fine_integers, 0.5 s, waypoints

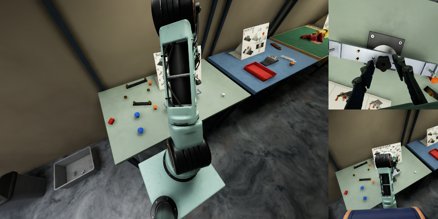R 413 -284 119, 0 0 -100, -48 88 0, 50. Base. Head -27 55. Camera -16 102 720, 51 -26 -82, -46 -89 0
41290,-28409,11942,7767,-30433,32,5010,0,0,0,-4742,9601

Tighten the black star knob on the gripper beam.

41282,-28359,12008,21533,-22789,-53,5013,1,39,-1,-4732,9596
